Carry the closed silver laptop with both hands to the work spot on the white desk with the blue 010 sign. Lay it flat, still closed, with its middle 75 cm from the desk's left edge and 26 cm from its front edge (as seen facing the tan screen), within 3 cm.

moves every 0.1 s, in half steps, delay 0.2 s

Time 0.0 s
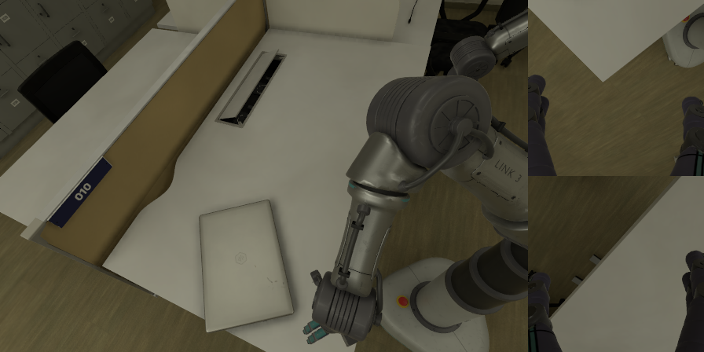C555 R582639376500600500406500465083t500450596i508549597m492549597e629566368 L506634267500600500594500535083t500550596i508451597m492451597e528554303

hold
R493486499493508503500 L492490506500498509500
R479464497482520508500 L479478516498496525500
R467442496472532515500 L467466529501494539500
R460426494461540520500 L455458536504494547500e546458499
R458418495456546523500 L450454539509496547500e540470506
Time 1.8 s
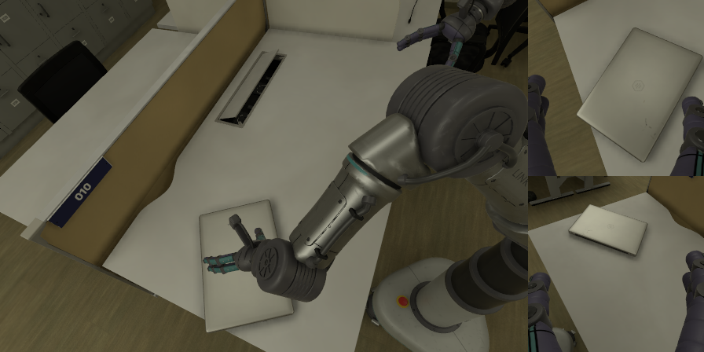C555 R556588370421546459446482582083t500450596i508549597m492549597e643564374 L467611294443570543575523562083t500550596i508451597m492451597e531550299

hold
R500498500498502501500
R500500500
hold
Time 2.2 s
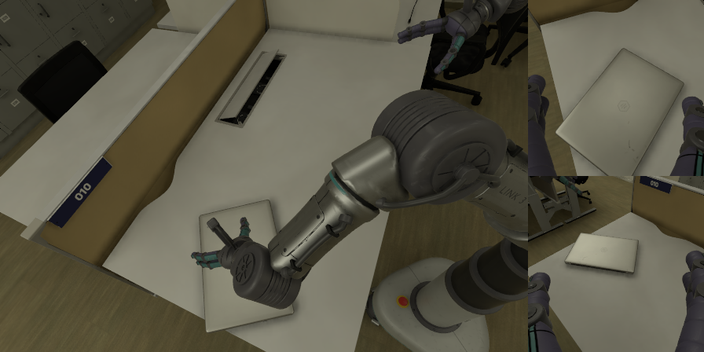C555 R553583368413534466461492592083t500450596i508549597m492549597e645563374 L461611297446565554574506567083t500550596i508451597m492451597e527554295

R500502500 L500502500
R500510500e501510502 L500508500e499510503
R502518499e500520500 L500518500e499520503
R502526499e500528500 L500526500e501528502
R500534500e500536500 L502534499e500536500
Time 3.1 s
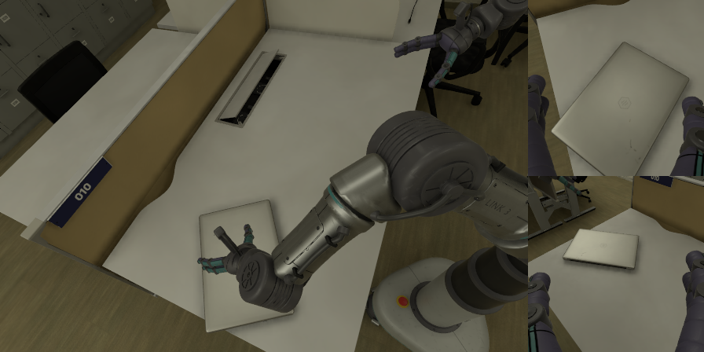C555 R553590368412534466461492592083t500450596i508549597m492549597e645572375 L461618297446565554574507567083t500550596i508451597m492451597e526562295

R502542499e500542500 L500542500e500542500
R502542499e500542500 L500540500e500542500
R500538500e500540500 L502538499e503540501
R500540500e500540500 L503538501e500540500
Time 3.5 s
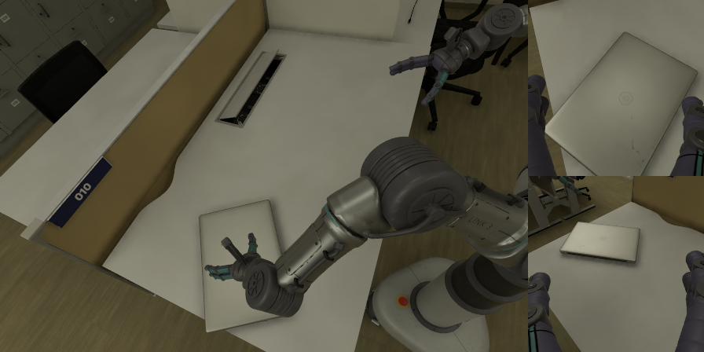C555 R553602368412534466461492592083t500450596i508549597m492549597e645581375 L461630297446565554574507567083t500550596i508451597m492451597e526571295

R500540500e500540500 L501538502e500540500
R500542500e500542500 L500542500e500542500
R502540499e500542500 L500540500e500542500
R502540499e500542500 L500542500e500542500
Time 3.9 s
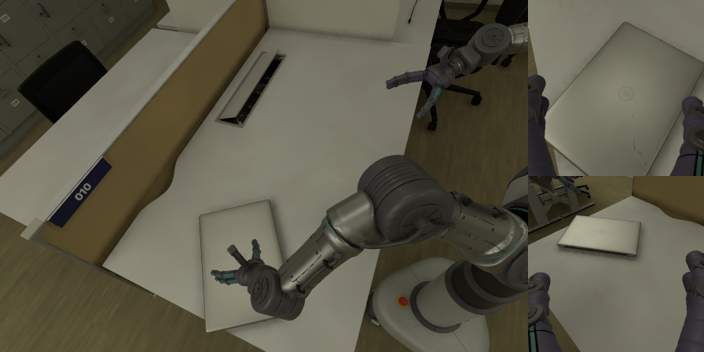C555 R553611368412534466461492592083t500450596i508549597m492549597e645590375 L461638297446565554574507567083t500550596i508451597m492451597e526580295

R500538500e500540500 L500540500e500542500
R500542500e500540500 L500540500e500542500
R500540500e500540500 L502538499e500540500
R500540500e500540500 L502540499e500540500
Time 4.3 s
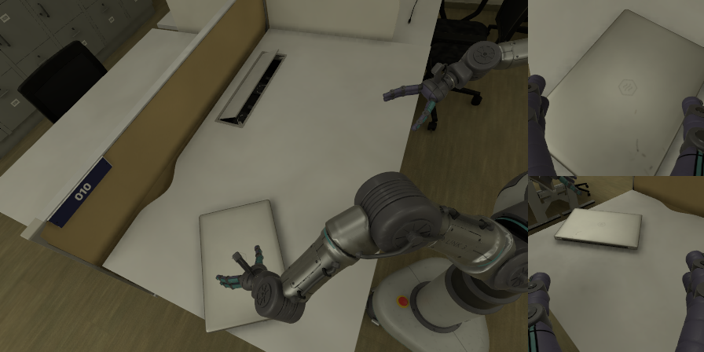C555 R553618368412534466461492592083t500450596i508549597m492549597e645599375 L461647297446565554574507567083t500550596i508451597m492451597e526589295

R500540500e500540500 L500540500e500542500
R501540497e500542500 L500540500e500542500
R502538499e500540500 L500538500e500542500
R500540500e500540500 L500540500e500542500
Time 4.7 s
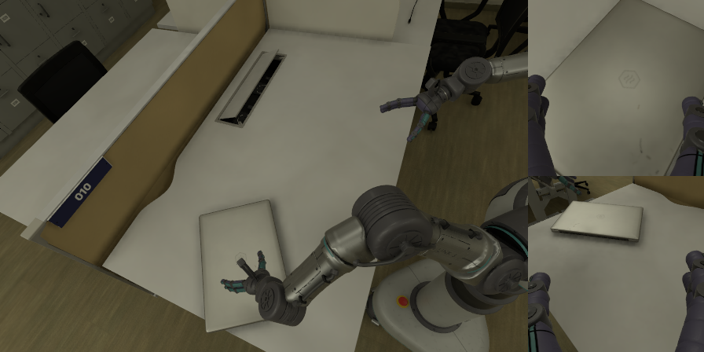C555 R553629368412534466461492592083t500450596i508549597m492549597e645608375 L461657297446565554574507567083t500550596i508451597m492451597e526598295

R500542500e500542500 L500542500e499542498
R500542500e500542500 L502542499e500542500
R500540500e500542500 L502540499e500542500
R500536500e499540498 L500536500e501540502
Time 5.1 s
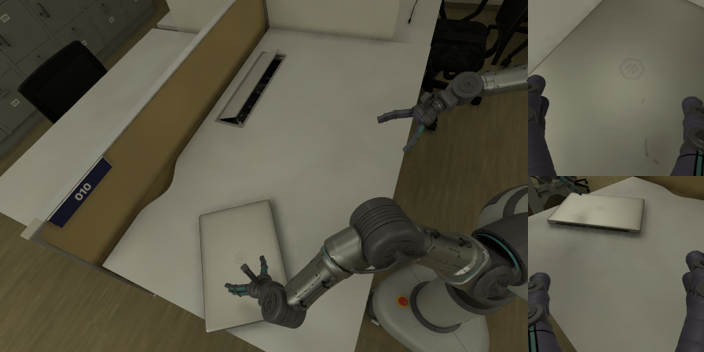C555 R553637368412534466461492592083t500450596i508549597m492549597e645617375 L461666297446565554574507567083t500550596i508451597m492451597e526607295

R500530500e501536497 L500530500e504538503
R502522499e501528497 L500522500e504530503
R502514499e501516497 L500514500e500518500
Le499506498
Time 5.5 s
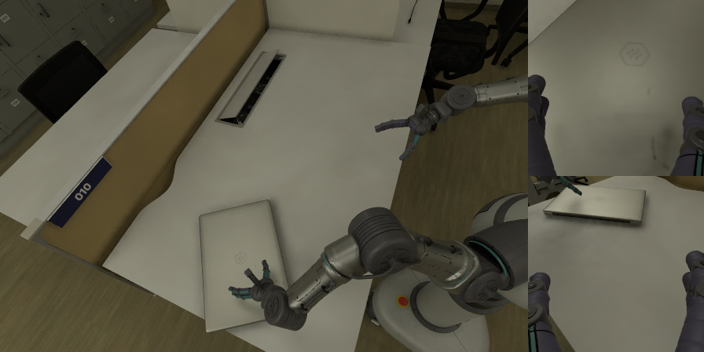C555 R553645368412534466461492592083t500450596i508549597m492549597e645626375 L461673297446565554574507567083t500550596i508451597m492451597e527616295

hold
hold
hold
L478502486504484509500e491512509
L454504473508468516500e484522508
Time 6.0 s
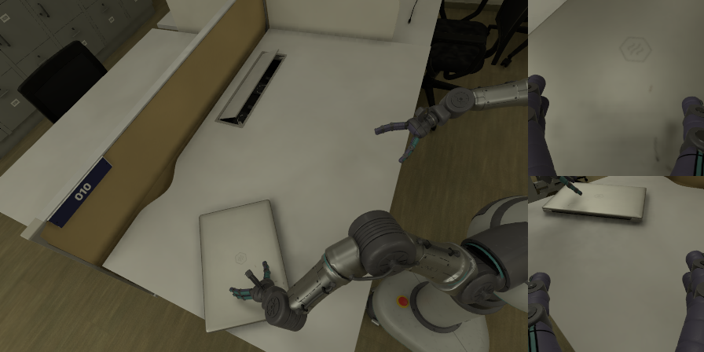C555 R553647368412534466461492592083t500450596i508549597m492549597e646628374 L461675298446565554574507567083t500550596i508451597m492451597e527618295

L434508462508454518500e479528497
L421510458510446517500e473534490
L414512458510440513500
L418514461509440509500
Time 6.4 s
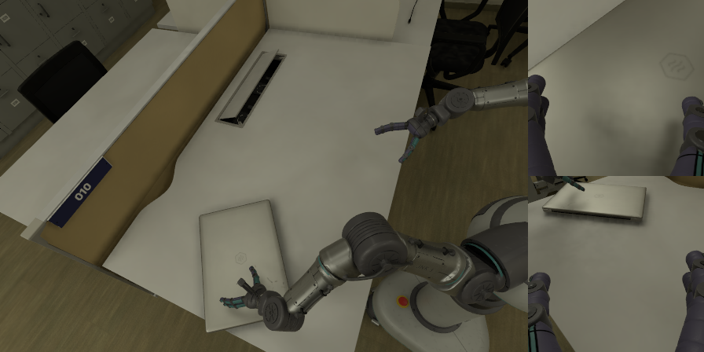C555 R553647368412534466461492592083t500450596i508549597m492549597e646628374 L452676292430557543558510581083t500550596i508451597m492451597e524622295

L436510472505452502500
L454506482502464499500
L461504487501470497500
L463504486500472496500
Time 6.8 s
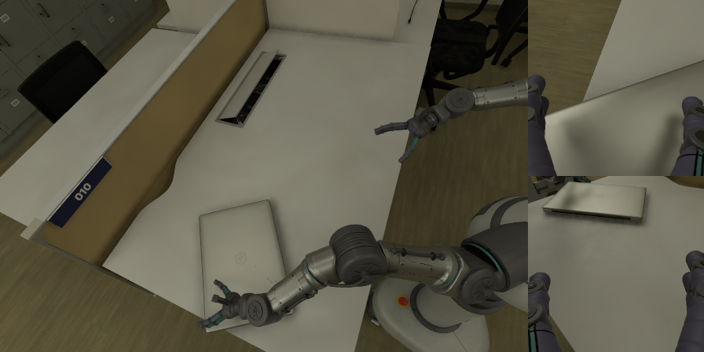C555 R553647368412534466461492592083t500450596i508549597m492549597e646628374 L435679284415550514520507598083t500550596i508451597m492451597e518631294

L463500482501474497500
L464498484501474497500
L469502490499474494500
L481506498499482494500
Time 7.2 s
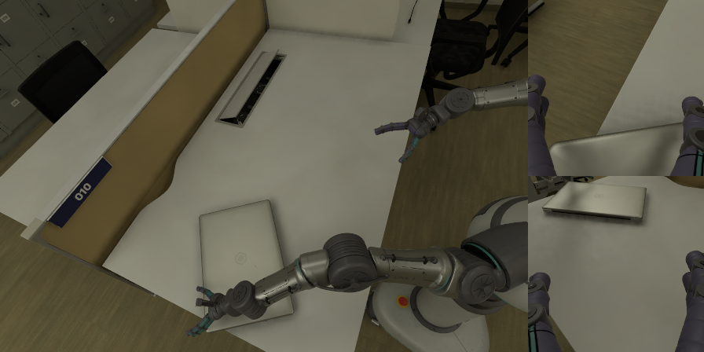C555 R553647368412534466461492592083t500450596i508549597m492549597e646628374 L427679280415552496500506600083t500550596i508451597m492451597e515639294

hold
hold
hold
L500506496
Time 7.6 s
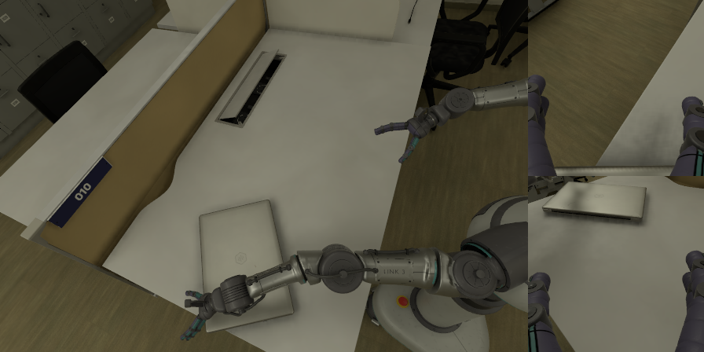C555 R553647368412534466461492592083t500450596i508549597m492549597e645628374 L422680279418555485488508599083t500550596i508451597m492451597e512652295

L500512491
L499518494
L499520498
L504520500
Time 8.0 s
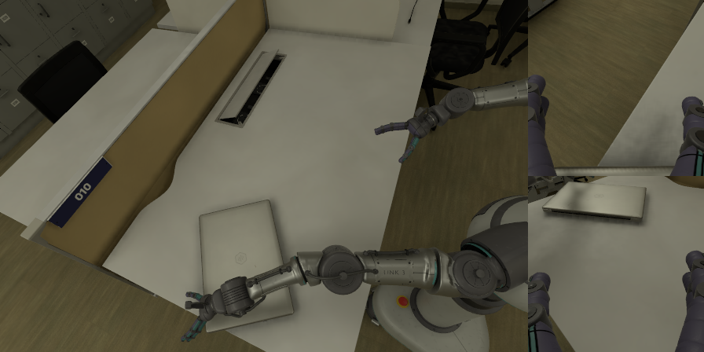C555 R553647368412534466461492592083t500450596i508549597m492549597e646628374 L423681278418555485487507599083t500550596i508451597m492451597e512653295

L509518500
L510510502
L512504503
L535500508501496497500
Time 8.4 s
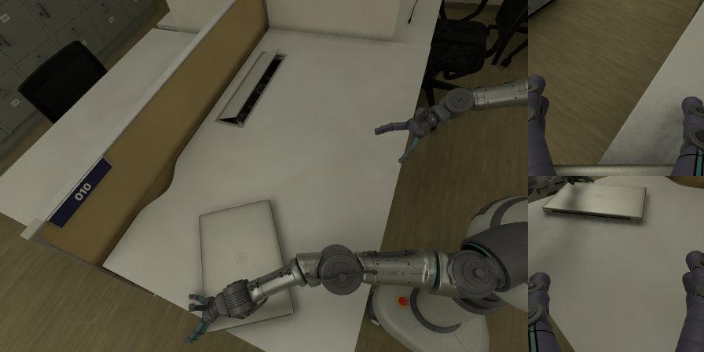C555 R553647368412534466461492592083t500450596i508549597m492549597e645628374 L423686278418555486487507599083t500550596i508451597m492451597e512653296

L560498514502492495500
L565498516501490493500e527406501
L562508515499492487500e524446524
L551508516498494490500t500504498e522478556
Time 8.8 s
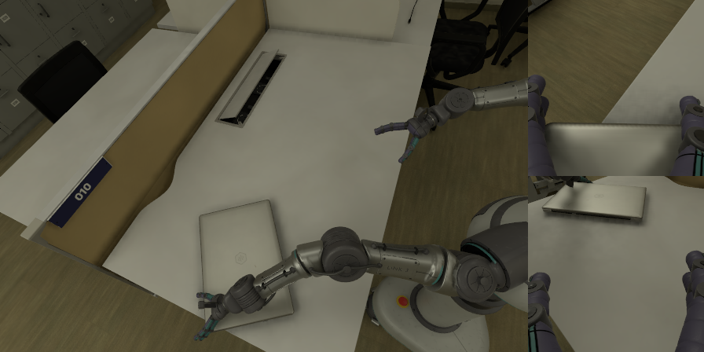C555 R553647368412534466461492592083t500450596i508549597m492549597e645628374 L430685279418555483484506599083t500547597i508451597m492450597e515641300

R498500501 L545508516497494495500e522492565
L544508515497496495500t500505498e522498561
L561506522498496492500t500506497e533494571
L587506535499498487500t500506497e551486582
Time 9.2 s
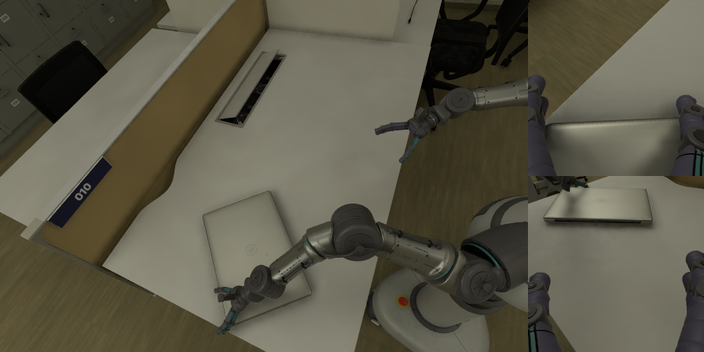C555 R553647368412534466461492592083t500450596i508549597m492549597e646628374 L442685283423560479477505597083t500547597i508451597m492450597e520632308

L604506548498500486500t500507497e567478581
L607504554500502485500e573474567
L605504559502502486500e576470553
L602504563502502486500
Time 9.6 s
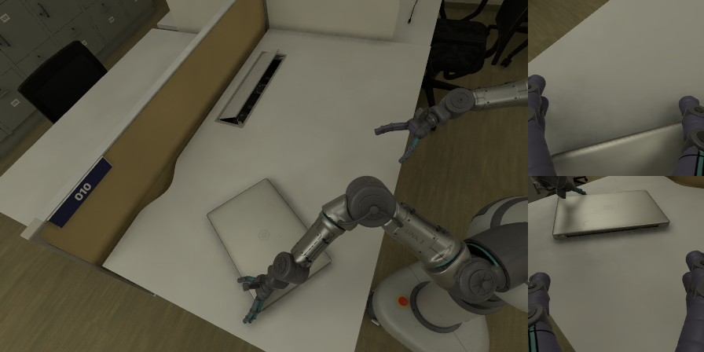C555 R553647368412534466461492592083t500450596i508549597m492549597e645628374 L459685289428566477474505596083t500548596i508451597m492450597e530628322

L591502557500502487500t500504498
L568502546500502491500
L538494529
L504476509
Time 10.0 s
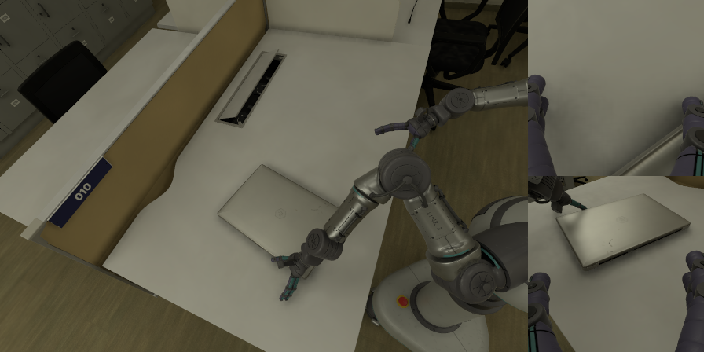C555 R553647368412534466461492592083t500450596i508549597m492549597e645628374 L480685301435573479475505597083t500549596i508451597m492450597e547620330

L487470495
Lt500499500
L496496500t500497501
Lt500497502
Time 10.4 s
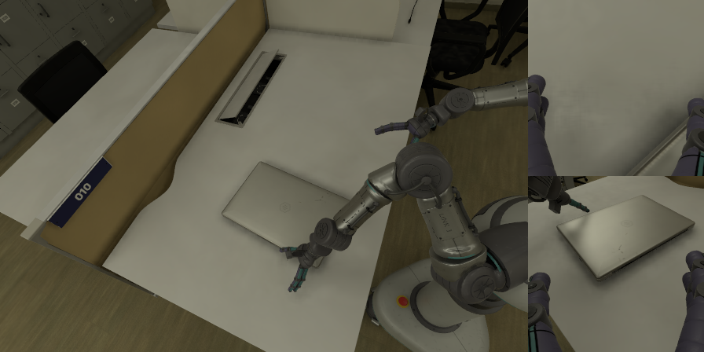C555 R553647368412534466461492592083t500450596i508549597m492549597e646628374 L483682304436574480476505597083t500554594i508451597m492450597e550613326

Lt500498501
L494494501490506493500
L479482507472516487500e462460394
L462472518457526478500e446476384
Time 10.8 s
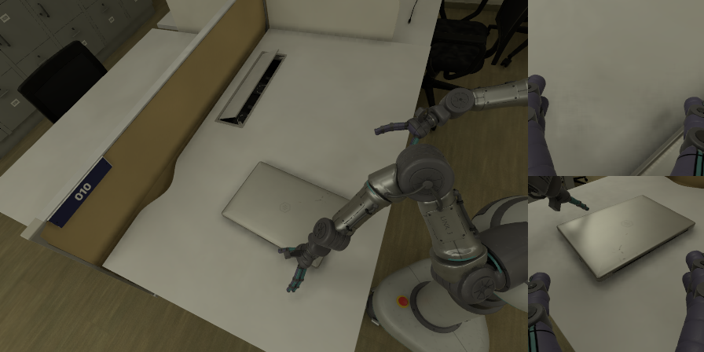C555 R553647368412534466461492592083t500450596i508549597m492549597e645628374 L483681304436574480476506597083t500551596i508451597m492450597e550613325

L449470528447536472500
L444476531446544470500
L442482532452550472500
L442488532461550474500
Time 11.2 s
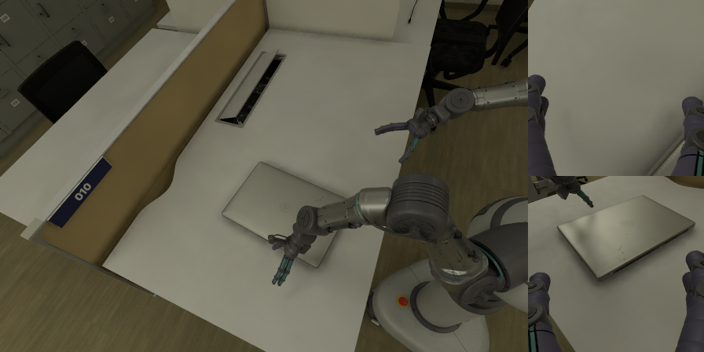C555 R553647368412534466461492592083t500450596i508549597m492549597e645628374 L476677307443576469496535594083t500550596i508451597m492450597e540608304

L443492533469550477500
L445496533475552481500
L447498533482552486500
L449498533491552491500
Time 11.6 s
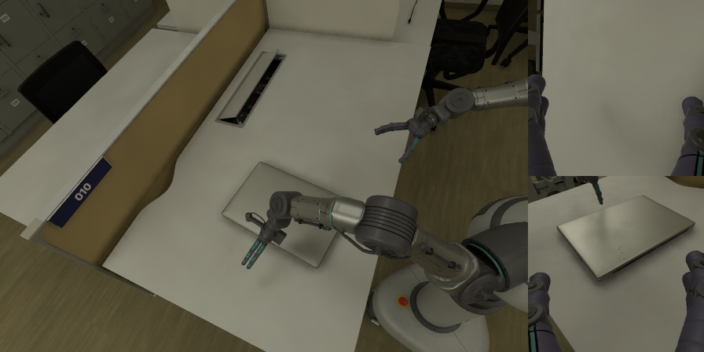C555 R553647368412534466461492592083t500450596i508549597m492549597e645628374 L463674314446577467537557573083t500550596i508451597m492450597e529617301

L452498534496552497500
L455498532502552504500
L459498530506552508500
L463496530511552515500
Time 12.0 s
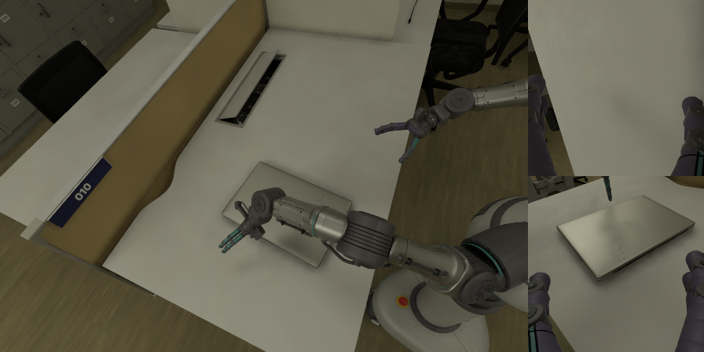C555 R553647368412534466461492592083t500450596i508549597m492549597e645628374 L452674322441579482565559549083t500550596i508451597m492450597e522625300

L467496529517550523500
L470494525519550531500e489516463
L472492524520550539500e492518464
L479492521521544541500
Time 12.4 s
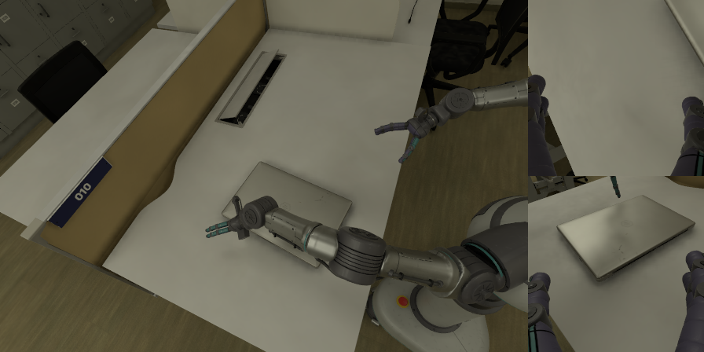C555 R553647368412534466461492592083t500450596i508549597m492549597e645628374 L444673329432572512572564527083t500550596i508451597m492450597e518631293

L488494517517532536500
L493496512515526533500e512474558
L494494511514526531500e507486563
L493490510514524535500
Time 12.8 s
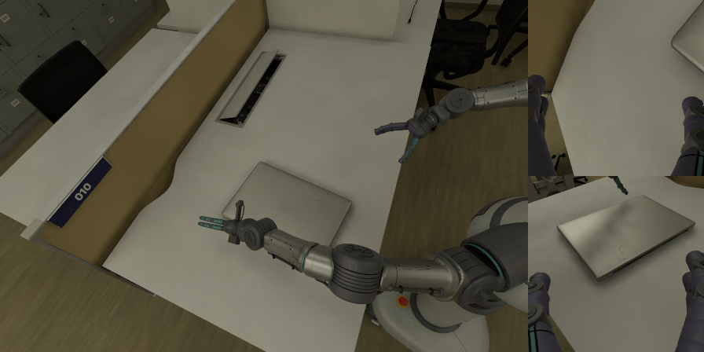C555 R553647368412534466461492592083t500450596i508549597m492549597e645628374 L439671333424550541561578516083t500550596i508451597m492450597e517633289

L495494509516522539500
L496494506512514530500
hold
L500498500502502504500
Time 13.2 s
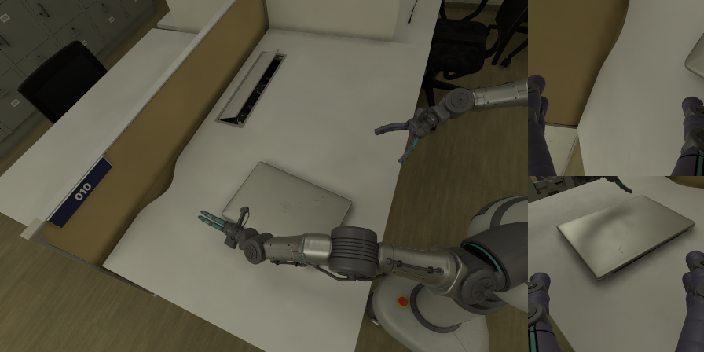C555 R553647368412534466461492592083t500450596i508549597m492549597e645628374 L437670336424526559543589515083t500550596i508451597m492450597e517634297

hold
hold
hold
L502502499
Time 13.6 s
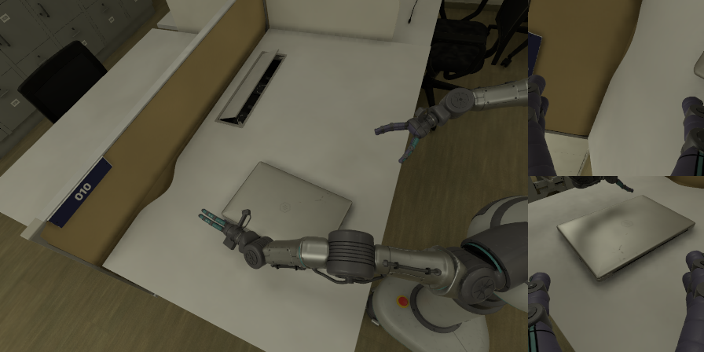C555 R553647368412534466461492592083t500450596i508549597m492549597e645628374 L437669336425516564534593517083t500550596i508451597m492450597e516635296

L502508499
L500510500
L500512500
L500510500
L500510500
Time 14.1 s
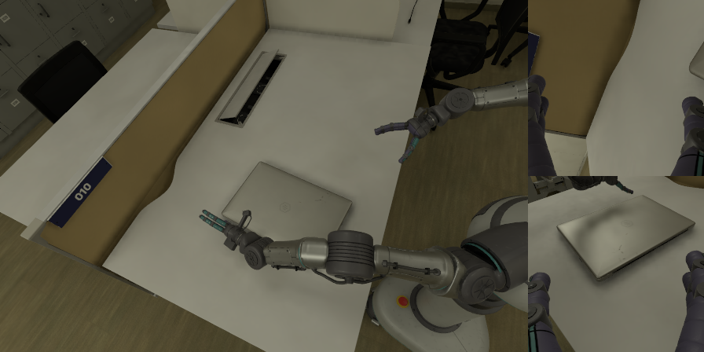C555 R553647368412534466461492592083t500450596i508549597m492549597e645628374 L437671336425516564534592517083t500550596i508451597m492450597e516636296

L502512499
L502512499
L500510500
L500510500
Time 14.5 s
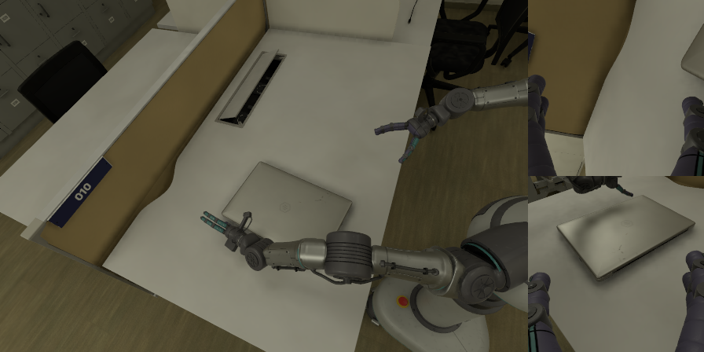C555 R553647368412534466461492592083t500450596i508549597m492549597e645628374 L437674336424516564534592517083t500550596i508451597m492450597e516638296

L500510500
L500510500
L502512499
L502512499
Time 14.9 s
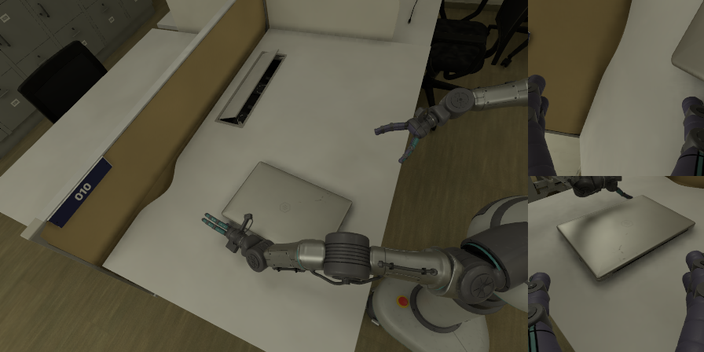C555 R553647368412534466461492592083t500450596i508549597m492549597e645628374 L437676336425516564534593517083t500550596i508451597m492450597e515639297

L499512498
L500500500t500504499
L500496500t500507498
Lt500507497
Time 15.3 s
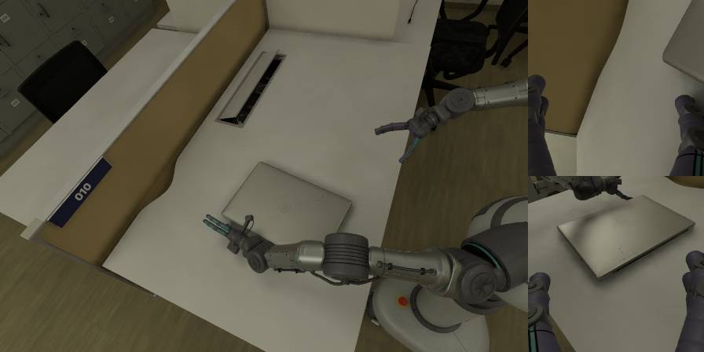C555 R553647368412534466461492592083t500450596i508549597m492549597e645628374 L437678336425516564534592517083t500545598i508451597m492450597e515641297

Lt500507497
hold
Lt500508496
L500500500
L507498510t500509496
L515496524
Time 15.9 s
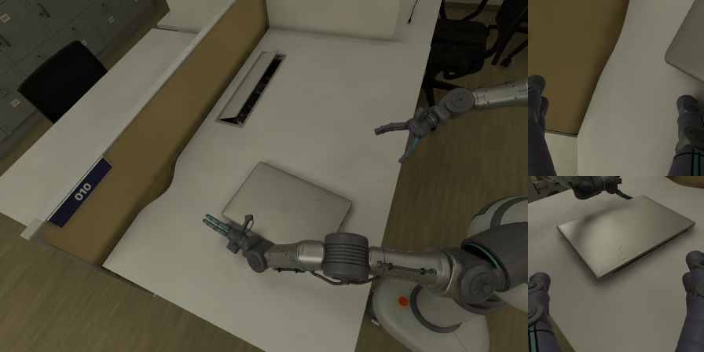C555 R553647368412534466461492592083t500450596i508549597m492549597e645628374 L437677336424516564534592517083t500547598i508451597m492450597e515640297

L519496542500508500500t500508496
L521500559500518500500t500507496
L527498578500526500500
L535498590500534500500
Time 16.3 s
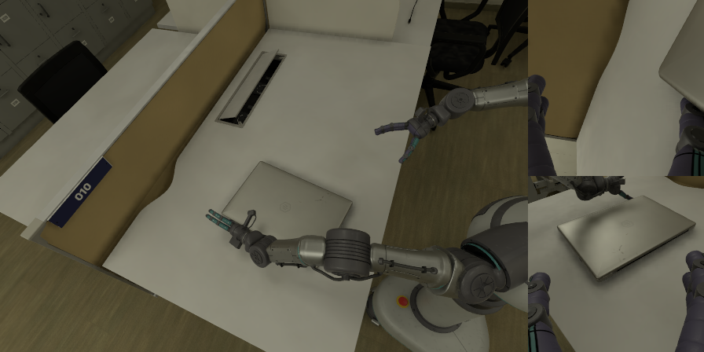C555 R553647368412534466461492592083t500450596i508549597m492549597e645628374 L439677339425516564534593517083t500549597i508451597m492450597e516639299

L541498593502538499500t500508496
L545500592501538497500
L552500588501538497500
L559500583501538497500
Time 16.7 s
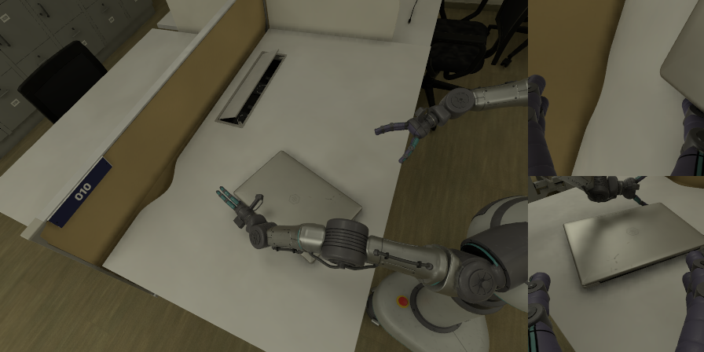C555 R553647368412534466461492592083t500450596i508549597m492549597e646628374 L446677358442516580536593508083t500550596i508451597m492450597e516642305

L565500578502538499500t500507496
L568500574502536499500
L561500560501530497500
L544498541499524498500
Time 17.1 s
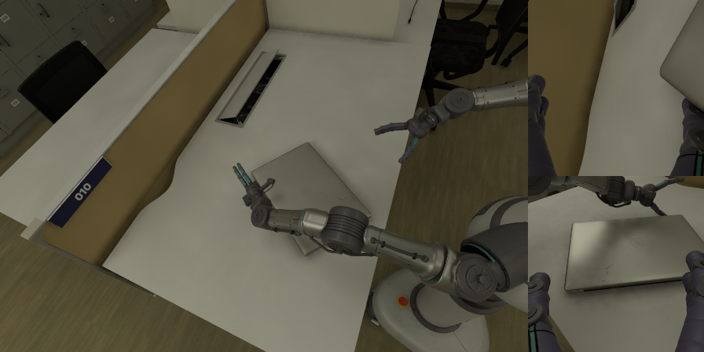C555 R553647368412534466461492592083t500450596i508549597m492549597e645628374 L458677375466516593537593497083t500550596i508451597m492450597e518646313

L507484519502514499500
L476470500
L474474492t500501500
L489488496t500495503
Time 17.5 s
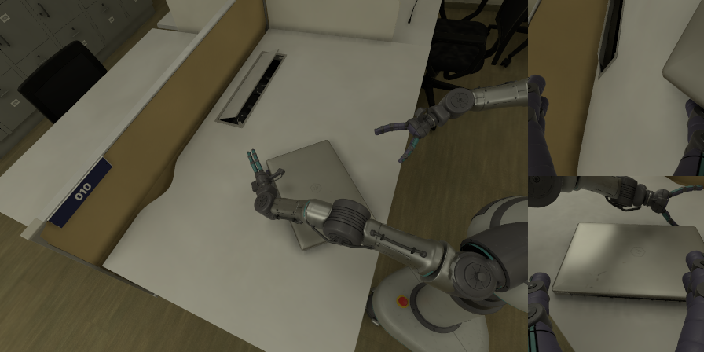C555 R553647368412534466461492592083t500450596i508549597m492549597e645628374 L466675384482516597536593491083t500554594i508451597m492450597e519649318

Lt500494503
hold
R500502500 L501498497
R492522502500502500500 L506492480t500499501
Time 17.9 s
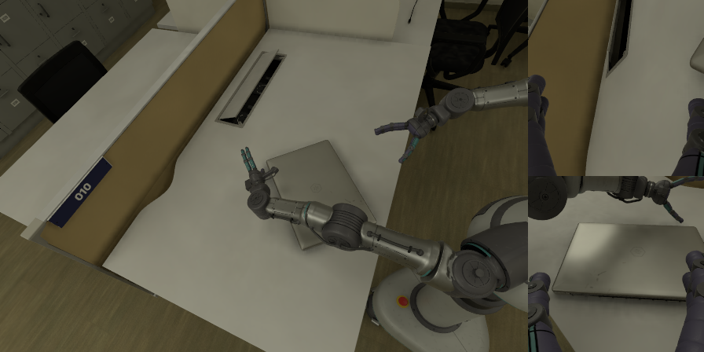C555 R553647368412534466461492592083t500450596i508549597m492549597e645628374 L462672383483516597537593491083t500553595i508451597m492450597e519653318

R483548501499504503500 L513488457498500501500
R475572503499506503500 L522490434e500416453
R467590504499506503500 L531496419
R462598504498508505500 L535500413
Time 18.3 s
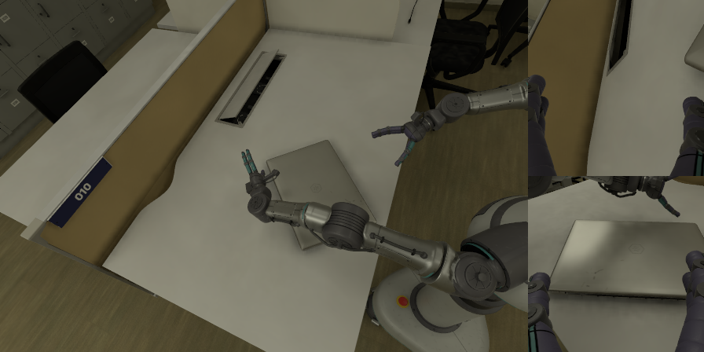C555 R551652368412533467462492592083t500450596i508549597m492549597e644631376 L463671379482516597537593491083t500551596i508451597m492450597e518645314

R464596504498508505500 L534500416
R470580503499506503500 L527498430
R479558503501506502500 L520496449
R490532502501504502500 L511496471
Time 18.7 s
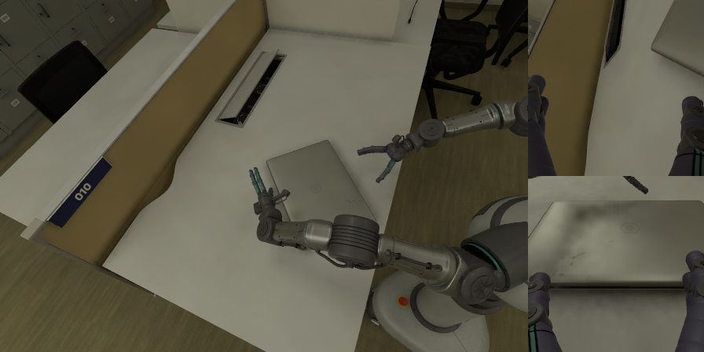C555 R544670369409530471467493594083t500450596i508549597m492549597e637647379 L469670363482516597537593491083t500550596i508451597m492450597e519631300

hold
R500500500
hold
hold
